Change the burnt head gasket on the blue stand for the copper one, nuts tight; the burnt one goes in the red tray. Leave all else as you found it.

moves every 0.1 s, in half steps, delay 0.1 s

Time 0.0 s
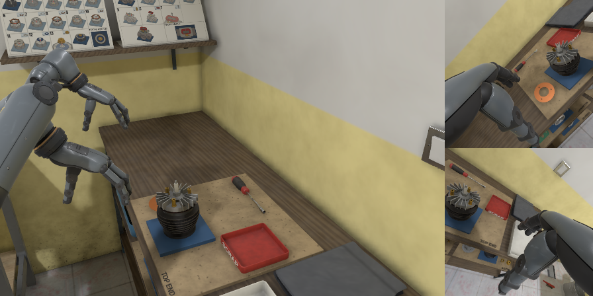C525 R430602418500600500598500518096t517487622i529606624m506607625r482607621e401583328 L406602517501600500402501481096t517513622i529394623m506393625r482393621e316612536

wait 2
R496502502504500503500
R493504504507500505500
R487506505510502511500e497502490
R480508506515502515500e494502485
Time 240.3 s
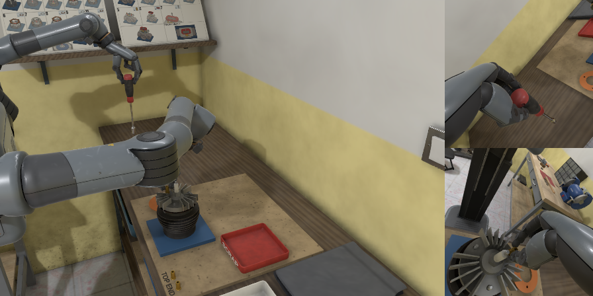C525 R455639488500600500400500499000t516537624i525559625m506543574r487540566e463576408 L412582577500600501401500488020t516472623i525432625m506439623r486457557e310556539

Rt502509497m500500497r500500497
Ri499491497m500500497r500500497
Rm500500497r500500497
Rm500500497r500500497
Rm500500497r500500497
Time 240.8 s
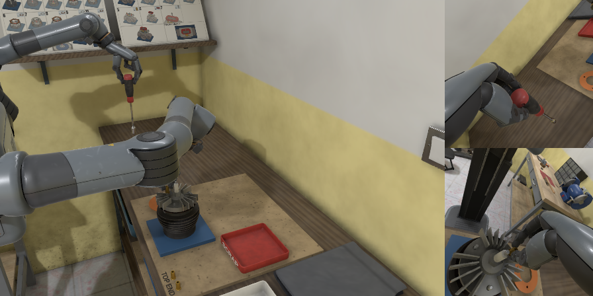C525 R455639488500600500400500499000t516538623i525558625m506544569r487540561e463576408 L412582577500600501401500488020t516472623i525432625m506439623r486457557e310556539

R500498500500494500500t502509497m500500497
R497498499500466500500t503510497i499490496m500500497r500501498
R497498499502438499500
R496498500500424500500e471498561
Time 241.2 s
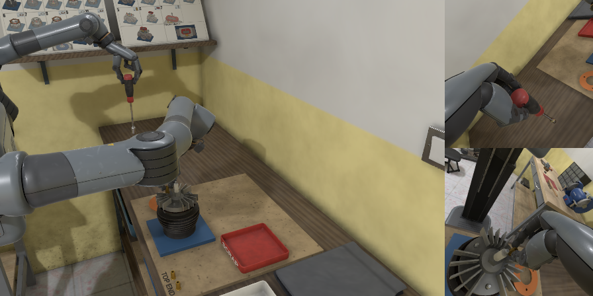C525 R455639488500600500401500488000t516538623i524558625m506544566r487541558e462577410 L412582577500600501401500488020t516472623i525432625m506439623r486457557e310556539

R497498499499422498500m500501499r500501499
R496498497499422498500e469488553
R496500497502422499500e471474544
R496500497502422499500e472460537
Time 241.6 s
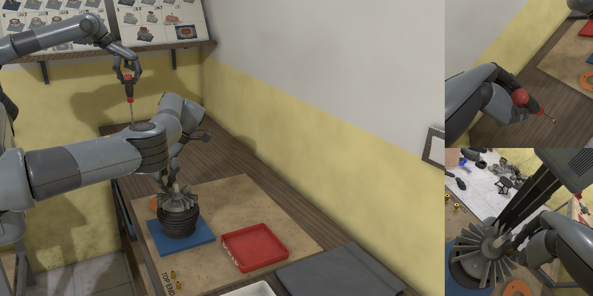C525 R454639488500600500423500436000t517537623i524558624m506544564r487542557e456576422 L412582577500600501401500488020t516472623i525432625m506439623r486457557e310556539

R498498496499422498500
R498500496499422498500e485480515
R498500496500422500500e487464509
R499500494500422500500
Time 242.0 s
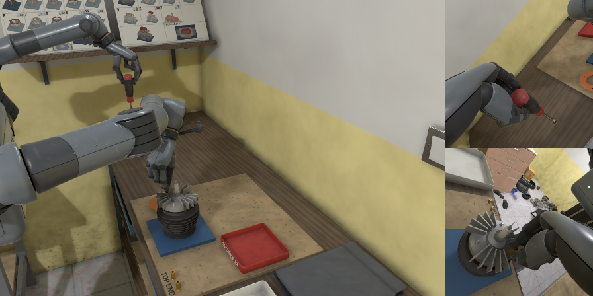C525 R454639488500600500471500404000t517537623i524557624m506545564r487542557e452570428 L412582577500600501401500488020t516472623i525432625m506439623r486457557e310556539

R499500494502428499500e502472495
R500498496502454499500 Lt504486496
R501496497
R500492500
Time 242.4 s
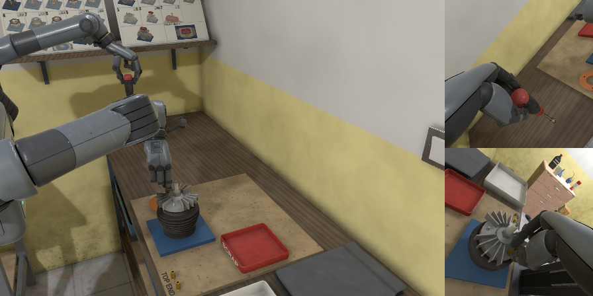C525 R454639487500600500520500402000t517537623i524557624m506545564r487542557e451564428 L412582577500600501401500488020t516472623i525432625m506439623r486457557e310556539

R500488500
R499486498
R499484498
R499488498
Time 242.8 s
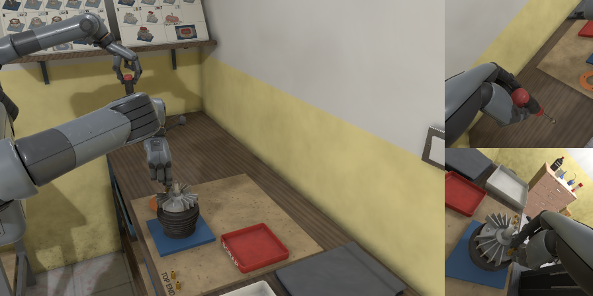C525 R454637487500600500520500402000t517537623i524557624m506545564r487542557e451563427 L412582577500600501401500488020t517472623i525432625m506439623r486457557e310556539

hold
hold
hold
R503456496e498474496
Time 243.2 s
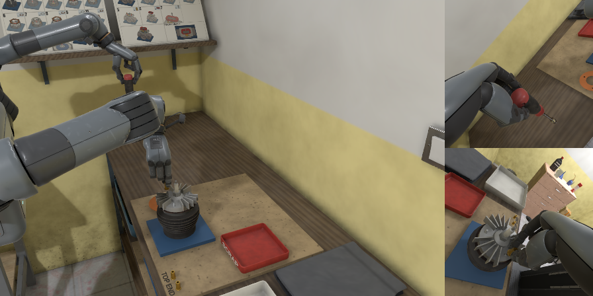C525 R454635487500600500520500402000t517537623i524557624m506545564r487542557e451562427 L412582577500600501401500488020t517472623i525432625m506439623r486457557e310556539

R502418487500508500500e492436489
R503430467500538500500e500442475 Lt502486496
R506470447498570501500e518474461
R510492438498584501500e531492447
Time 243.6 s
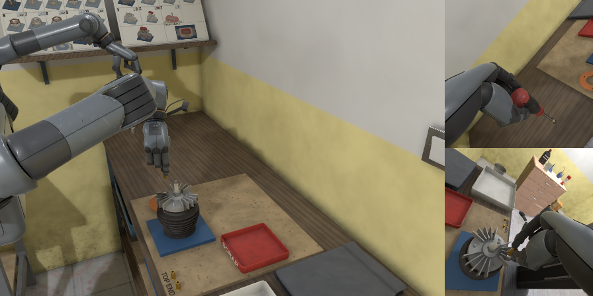C525 R454623482500600501501501400000t517537623i524557624m506545564r487542557e451553424 L412582577500600501401500488020t517472623i525432625m506439623r486457557e310556539

R515500433498588501500e535490434
R513502430498588501500e535488421
R508500430498588501500e536494409
R507502431499590503500e532496397
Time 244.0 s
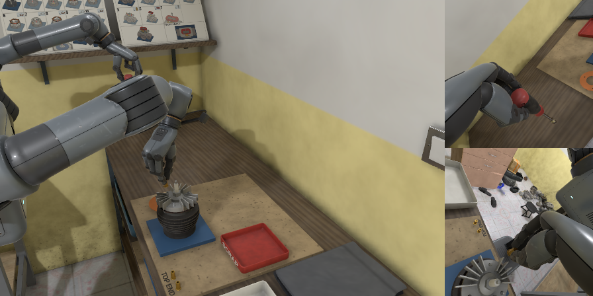C525 R457622468501600500441501419000t517537623i524557624m506545564r487542557e458550410 L412582577500600500401500489020t516472623i525432625m506439623r486457557e310556539

R508506435499588503500e522492396
R509518443498588501500e513494400
R507530453498588501500e507498406
R505544466501586502500e504508412
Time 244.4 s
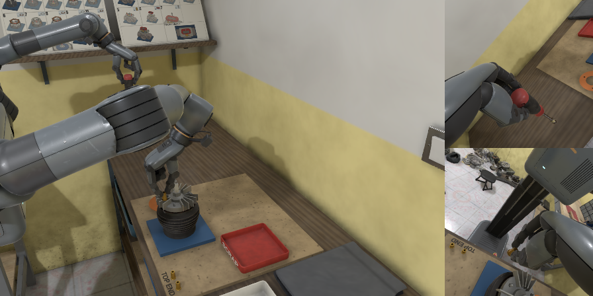C525 R458625455501600500404501473000t517537623i524557624m506545564r487542557e462548388 L412582577500600501401500488020t516472623i525432625m506439623r486457557e310556539

R503556476501586502500
R503562480500586500500
R504564482500586500500e490504433
R502564483500586500500e486498444
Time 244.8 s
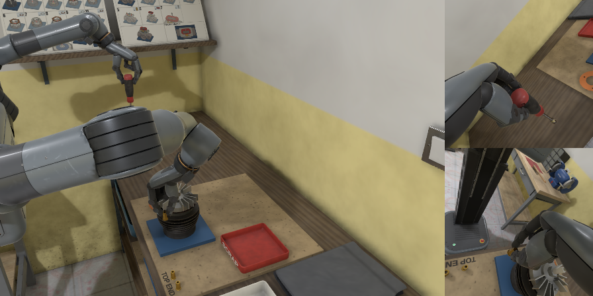C525 R459637450500600499407501537000t517537623i524557624m506545564r487542557e462551370 L412582577500600500401500488020t516472623i525432625m506439623r486457557e310556539

R502566483500586500500e484490452
R502564483502586499500e482482466
R501566484502584499500e486466499
R500572487500576500500
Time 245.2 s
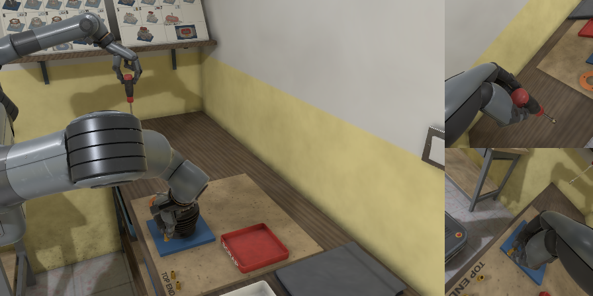C525 R460652446500600499449500586000t517537623i524557624m506545564r487542557e459549361 L412582577500600501401500488020t516472623i525432625m506439623r486457557e310556539

R501578488500562500500
R504578491501536497500
R504568495500512496500
R503544496
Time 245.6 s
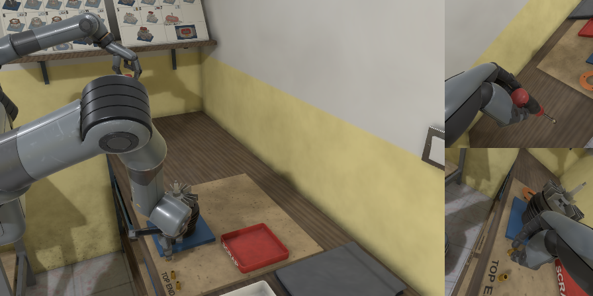C525 R460668444499600500484500599000t517537623i524557624m506545564r487542557e460542375 L412582577500600501401500488020t516472623i525432625m506439623r486457557e310556539

hold
hold
hold
hold
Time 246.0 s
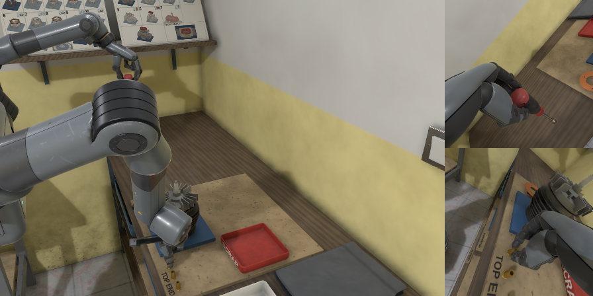C525 R460672444500600500484500599000t517537623i524557624m506545564r487542557e461545379 L412582576500600501401500488020t516472623i525432625m506439623r486457557e310556539

hold
R501500502
hold
hold
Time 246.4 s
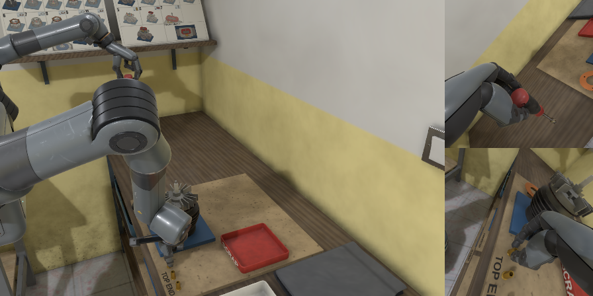C525 R460672444500600500484500599000t517537623i524557624m506545564r487542557e461545380 L412582577500600501401500488020t516472623i525432625m506439623r486457557e310556539

hold
hold
hold
R500502500
R500508500
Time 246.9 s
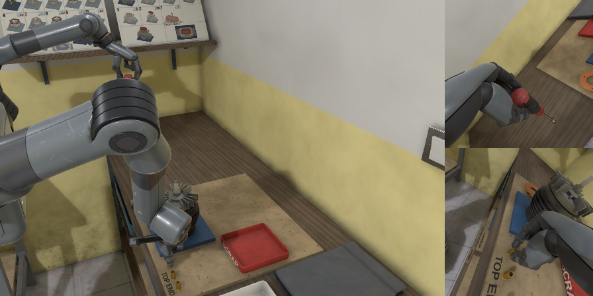C525 R460672444500600500484500599000t517537623i524557624m506545564r487542557e461545380 L412582577500600501401500488020t516472623i525432625m506439623r486457557e310556539

R500510500
R500512500
R500498500
Ri499492498r500501500
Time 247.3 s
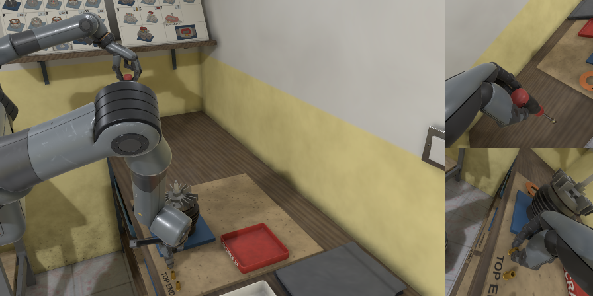C525 R460673445500600500484500599000t516537623i524557624m506545564r487542557e462546381 L412582577500600501401500488020t516472623i525432625m506439623r486457557e310555539

Rt504511496
hold
R499500498
Rt503509497i499490496 Lt502487497m499502499
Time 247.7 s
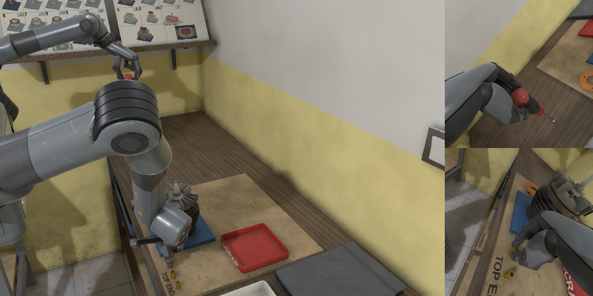C525 R460672445500600500484500599000t517539623i525559625m506545564r486543557e461545380 L412582577500600501401500488020t516472623i525432625m506439623r486457557e310556539

Rt501505499i499494498
Rt500501500i500499500
Rt500499500i500501500
Ri500502500
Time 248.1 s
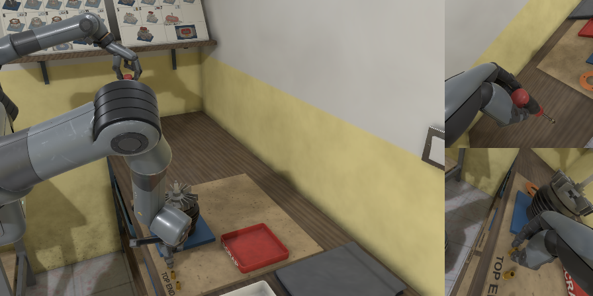C525 R460672444500600500484500599000t516537623i525559625m506545564r486543557e461545380 L412582577500600501401500488020t516473624i525433625m506440623r486457557e310556539

Rt500498500i500502500
Rt500498500i500503500
Rt500496500i500504500
Rt500496500i500502500m500499504r500499504
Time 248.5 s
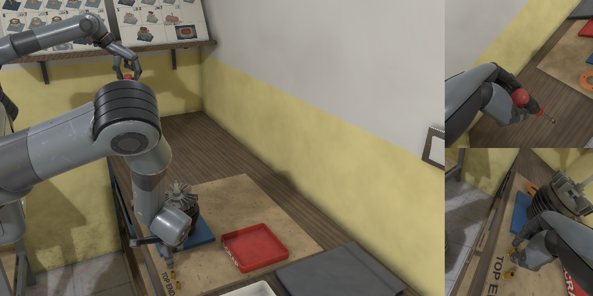C525 R460672444500600500484500599002t516535623i525562625m506545564r486543557e461545380 L412582577500600501401500488020t516473624i525433625m506440623r486457557e310556539

Rt500496500m500500506r500499505
Rm500500506r500499505
Rm500500506r500499505
Ri500499499m500500505r500499504
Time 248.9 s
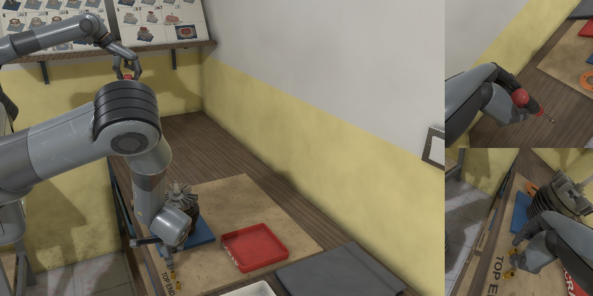C525 R460672444500600500484500599006t516531623i525564625m506544570r487542562e461545380 L412582577500600501401500488020t516473624i525433625m506440623r486457557e310556539

R500498500r500499504
R500490500m500500502
R500474500
R499456498
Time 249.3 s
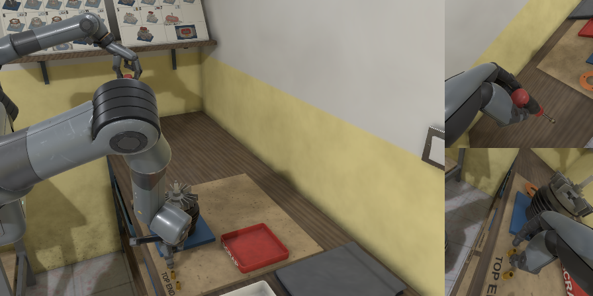C525 R460671444500600500484500599006t516531623i525563624m506544575r487540567e461545380 L412582577500600501401500488020t516473624i525433625m506440623r486457557e310556539

R499440498
R499426498 Lt503486496
R500434500
R500466500
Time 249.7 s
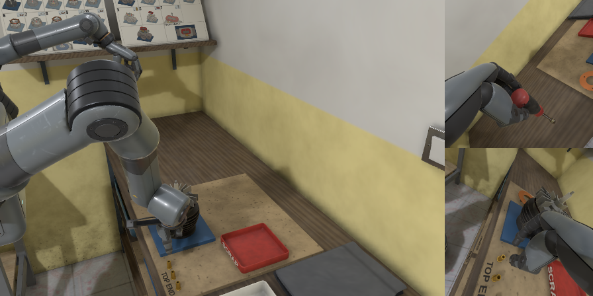C525 R460657444501600500484500599006t516531623i525563624m506544575r487540567e456537373 L412582577500600501401500488020t516473623i525433625m506440623r486457557e310556539

hold
hold
hold
hold
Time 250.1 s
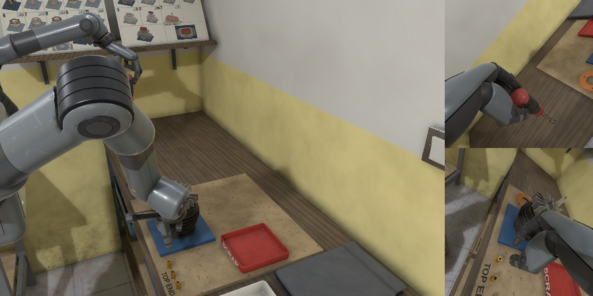C525 R460655445500600500484500599006t516531623i525563624m506544575r487540567e454535371 L412582577500600501401500488020t516473623i525433625m506440623r486457557e310556539

hold
R499500498
hold
hold
hold
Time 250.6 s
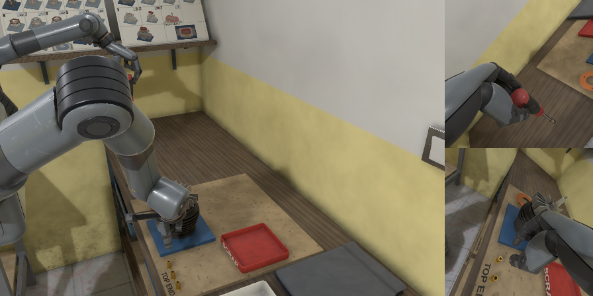C525 R460655444500600500484500599006t516531623i525563624m506544575r487540567e454535371 L412582577500600501401500488020t516473623i525433625m506440623r486457557e310556539

R499500498t500496501i500506502m500500503
Rt500484502i502519503m500503519
Rt500469502i503529502m500524541
Rt501465499i503535497m500547543
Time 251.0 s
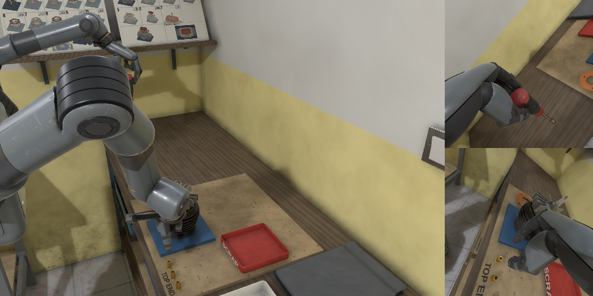C525 R460655444500600500484500599022t516521625i526576627m506544588r487540567e454535370 L412582577500600501401500488020t516473623i525433625m506440623r486457557e310556539

Rt501472496i502525495m500558527
Ri501513496m500536508
Rm500520500
hold
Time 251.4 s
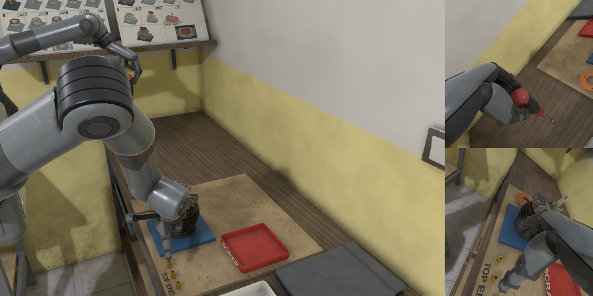C525 R460655444500600500484500599096t517488622i529605623m506601625r487540567e454535370 L412582577500600501401500488020t516473623i525433625m506440623r486457557e310556539

hold
hold
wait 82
Lt504486497
hold
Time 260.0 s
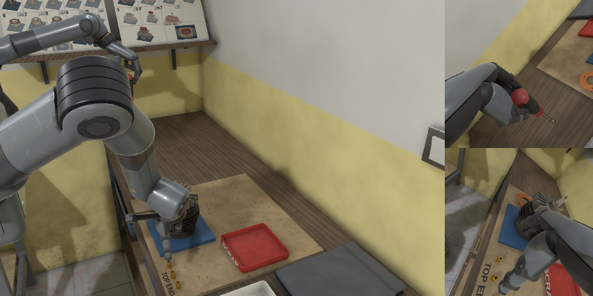C525 R460655444500600500484500599096t517487622i529606623m506607624r487540567e454535370 L412582577500600501401500488020t516473623i525433625m506440623r486457557e310556539

hold
hold
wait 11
Lt502486496
hold
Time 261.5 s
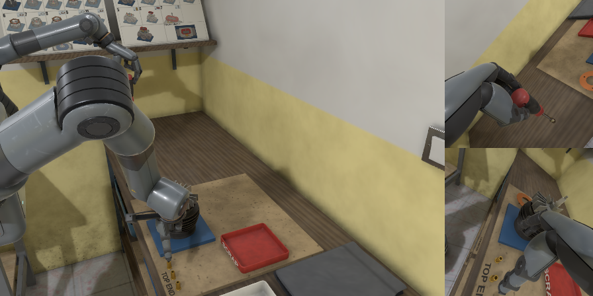C525 R460655444500600500484500599096t517487622i529606623m506607624r487540567e454535370 L412582577500600501401500488020t517473624i525433625m506440623r486457557e310556539

hold
hold
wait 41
Lt501486497m500501500
hold
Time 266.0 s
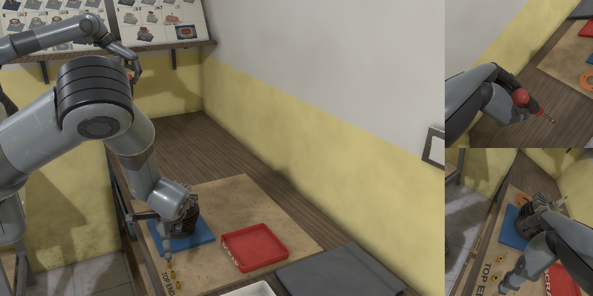C525 R460655444500600500484500599096t517487622i529606623m506607624r487540567e454535370 L412582577500600501401500488020t517473624i525433625m506440623r486457557e310556539

hold
hold
hold
hold
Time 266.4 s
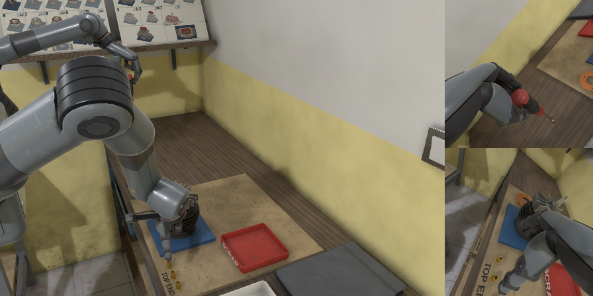C525 R460655444500600500484500599096t517487622i529606623m506607624r487540567e454535370 L412582577500600501401500488020t515472624i525433625m506439623r486457557e310556539

hold
hold
Lt504486496
hold
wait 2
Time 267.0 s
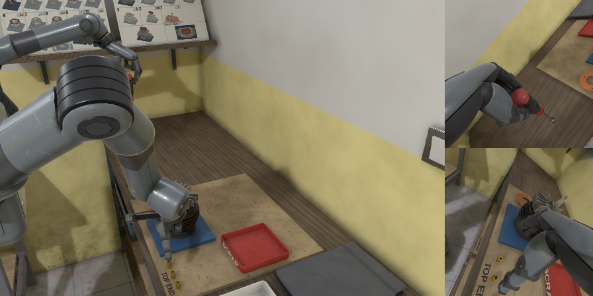C525 R460655444500600500484500599096t517487622i529606623m506607624r487540567e454535370 L412582577500600501401500488020t516472624i525433625m506439623r486457557e310556539

hold
R500492500t500503501i500499501m500499500
R500452500t500513502i499488502m500494500e485504433
R500408500t500518502i498483502m500488500e471512384
R497380499m500488500e458514377
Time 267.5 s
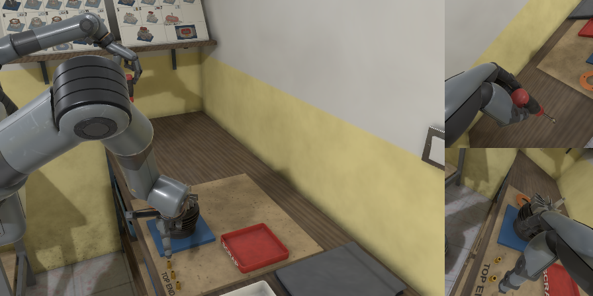C525 R460652444500600500484500599096t517491623i529603624m506605624r487540567e453534367 L412582577500600500401500488020t516472624i525433625m506439623r486457557e310555539

R499382498t500511499i499490499m500488500e458508411
R499404514500510500500t500511499i499490499m500488500e470498455
R502426533498522501500t500514500i499489500m500488500e485490488
R505460547498532501500t500513500i499488500m500488500e497478520
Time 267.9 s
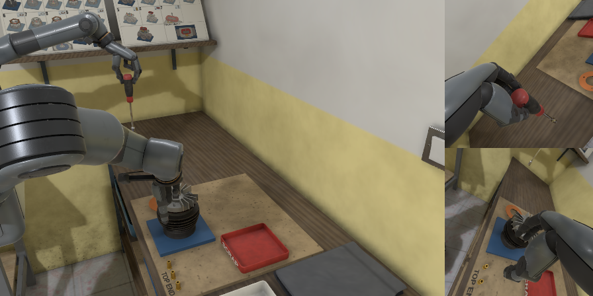C525 R460628445501600500488500599060t517510623i527584624m506589624r487540567e445536347 L412581576500600501401500489020t516472624i525433625m506439623r486457557e310556539

R505486552499540503500t500510500i499489500m500488500e504470543
R502496551501542502500t500501500i500495500m500489500e514486544
R498498553500544500500t500501500i500497500m500495500e530514536
R500502565500554500500t500498500m500501500e548538545
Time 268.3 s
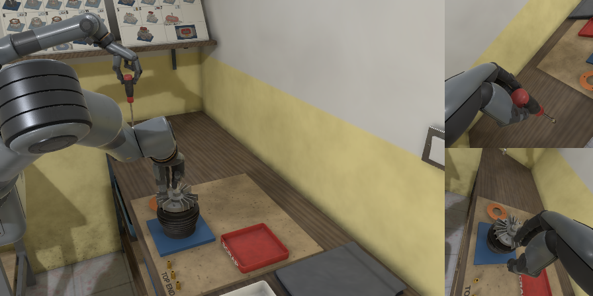C525 R461622456500600499515501599034t517522623i526572625m506574625r487540567e446531354 L412582577500600501401500488020t516472624i525433625m506439623r486457557e310556539

R506502580503564501500t500504499i500497499m500499499r500500499e551534571
R508502588503572501500t500502500i500499500m500498500r500499500
R504502588502578499500t500502500i500499500m500498500r500500499
R500506565500580500500t500499501i500501501m500500501r500500501e507492621
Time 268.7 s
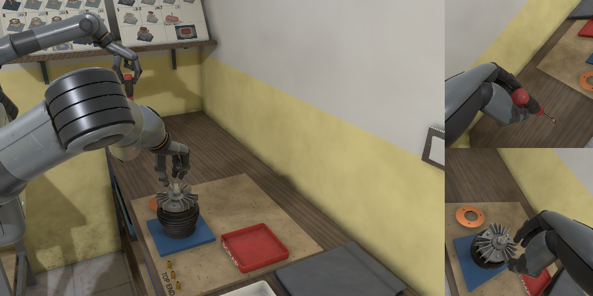C525 R462622472500600499557501582031t517523623i526570624m506571624r487540566e455536369 L412582576500600501401500488020t516472624i525433625m506439623r486457557e310556539

R498510535500582500500t500501500i500499500m500499500e494490605
R499510512499582498500t499500500i500501500e488494590
R501510502499580498500t500501500i500500499e487498582
R501512497500580500500i500501500e484502576
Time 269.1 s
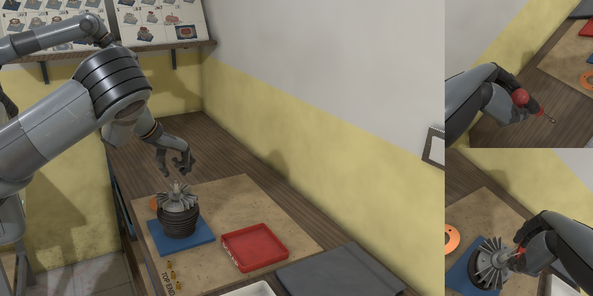C525 R463623482500600500594500535030t517523623i526570625m506570624r487540567e455535391 L412582577500600501401500488020t516472624i525433625m506439623r486457557e310556539

R499514498500578500500e482508573
R498510501497554499500
R498504501497522499500i500499500
R499500498
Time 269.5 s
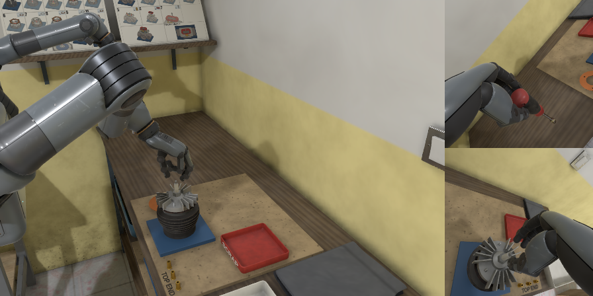C525 R463626482500600500599500483030t517524624i526571625m506570624r487540567e452536405 L412582577500600501401500488020t516472624i525433625m506439623r486457557e310556539

hold
hold
hold
R497518504
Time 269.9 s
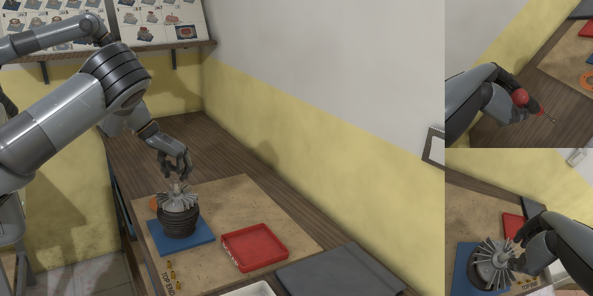C525 R463626481500600500598500481029t517524624i526570624m506570624r487540567e452536406 L412582576500600501401500488020t516472624i525433625m506439623r486457557e310556539

R496536505
R497544504
R500542500t500503500i500498500m500498500
R499526498t500505500i500496500m500495500
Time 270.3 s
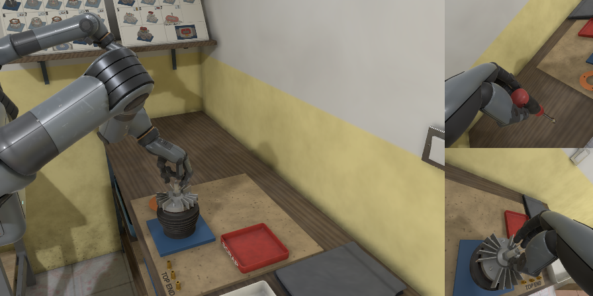C525 R462632482500600499598500482029t517524624i526570624m506570624r487540567e453540409 L412582577500600501401500488020t516472624i525433625m506439623r486457557e310556539

Ri500496500
Rt500504500i500496500m500495500
Rt500504500i500496500m500495500
Rt500504500i500496500m500495500
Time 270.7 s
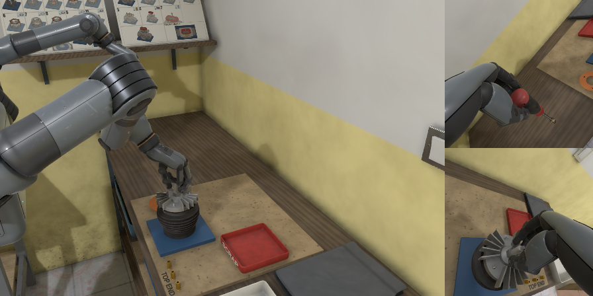C525 R462635482500600500598500482020t517529624i525565624m506565624r487540567e454541410 L412582577500600501401500488020t516472624i525433625m506439623r486457557e310556539

Rt500504500i500495500m500495500
Rt500504500i500495500m500495500
Rt500504500i500495500m500495500
R500500500t500504500i500495500m500497500
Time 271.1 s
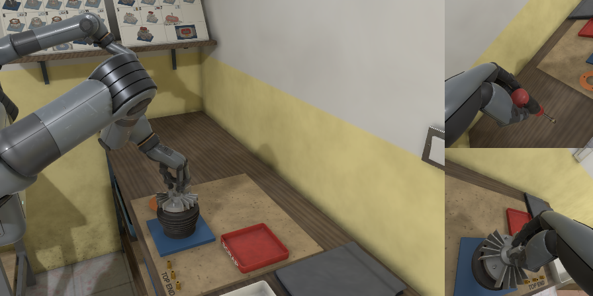C525 R462635482500600500598500482009t517534624i525560625m506559625r487540567e454541410 L412582577500600501401500488020t516472624i525433625m506439623r486457557e310556539

Rt500505500i500500499m500501500
Rt500503499i500498499m500498499r500500499
Rt501509496i500494498m500494497r500500498
Rt501515494i499490497m500490496r500500497
Rt502517494i499490497m500490496r500500497
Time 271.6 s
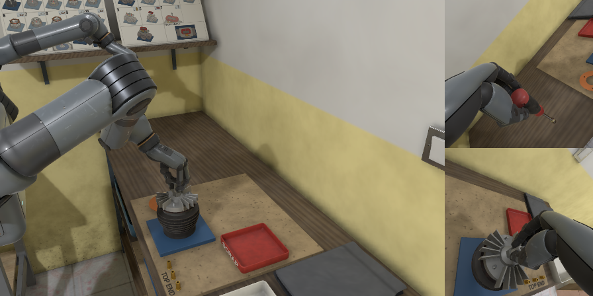C525 R462635482500600500598500481003t517537623i524558625m506557625r487540566e454541410 L412582577500600501401500488020t516472624i525433625m506439623r486457557e310556539

Rt502516494m500491496r500500497
Rr500500497
Rr500500497
Rr500500497
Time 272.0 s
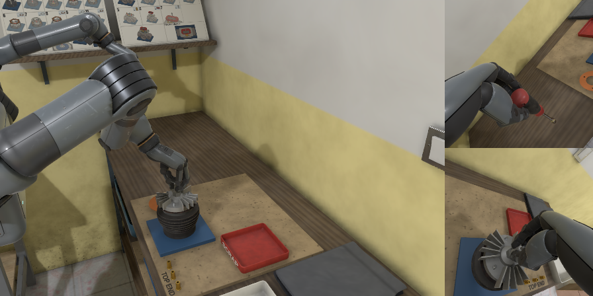C525 R462635482500600500598500482002t517538623i524557625m506556625r487540562e454541410 L412582577500600501401500488020t516472624i525433625m506439623r486457557e310556539

hold
R500494500r500501497
R500488500
R500478500
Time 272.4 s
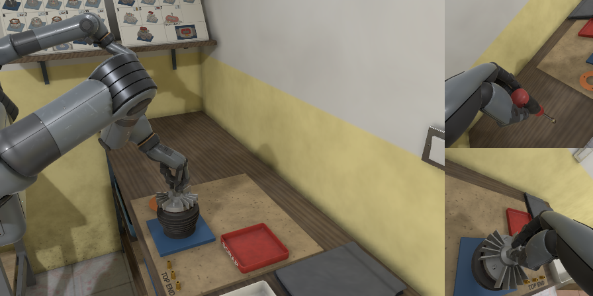C525 R462635482500600499598500482002t517538623i524557625m506556624r487541558e454541410 L412582577500600501401500488020t516472624i525433625m506439623r486457557e310556539

R499468498r500501499
R499462498e493478488
R499458498e492478489
R497472499e495486494
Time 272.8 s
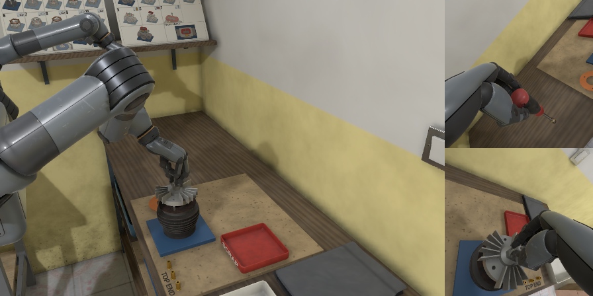C525 R462629482500600500598500481002t517538623i524557625m506555624r487542557e453538408 L412582577500600501401500488020t516472624i525433625m506439623r486457557e310556539

hold
R500496500
hold
R503494494
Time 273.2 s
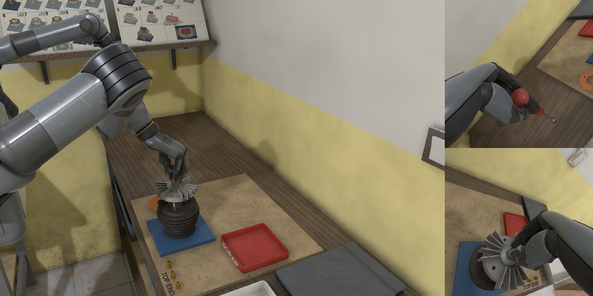C525 R462627482500600500598500482002t517538623i524557625m506555624r487542557e452537407 L412582577500600501401500488020t516472624i525433625m506439623r486457557e310556539

R517488468
R534482439
R544486420e513484421
R547494417e511488417
